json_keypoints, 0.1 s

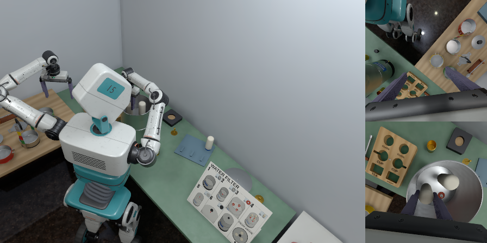R 498 46 276, 0 0 -100, -19 -98 0, 44. L 301 386 406, 0 0 -100, -32 95 0, 128. Base. Camera -756 -521 1586, 69 11 -72, 28 -95 11
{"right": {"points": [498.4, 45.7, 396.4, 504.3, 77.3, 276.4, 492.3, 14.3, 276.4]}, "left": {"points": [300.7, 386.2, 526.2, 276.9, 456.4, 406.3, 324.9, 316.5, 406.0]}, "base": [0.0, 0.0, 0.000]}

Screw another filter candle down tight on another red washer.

{"right": {"points": [500.4, 46.3, 395.6, 516.5, 68.7, 275.5, 483.4, 23.4, 275.7]}, "left": {"points": [301.4, 386.1, 526.0, 277.4, 456.4, 406.2, 325.5, 316.4, 405.9]}, "base": [0.0, -0.1, 0.000]}
